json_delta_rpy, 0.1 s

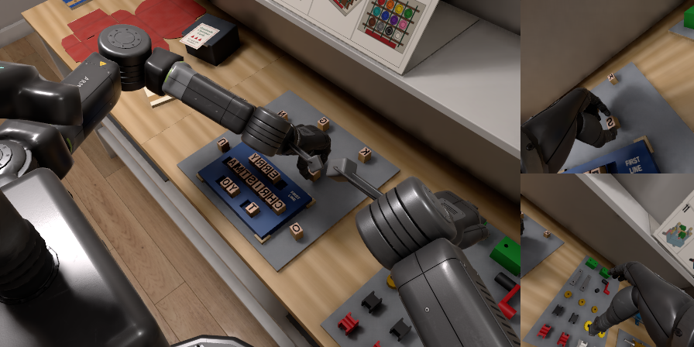R 434 -211 1032, 0 0 -100, 100 0 0, 96, tips 15 -12 123, 21 106 124, 4 106 125, -13 107 122, -28 104 102. L 525 113 821, 0 0 -100, -100 -8 0, 14, tips 15 -27 124, 15 -68 126, 6 -43 74, -10 -40 66, -21 -39 60. Base. Camera 115 -338 1612, 32 52 -79, 77 -63 -11

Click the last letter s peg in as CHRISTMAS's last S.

{"left": {"grip": 0.07}}
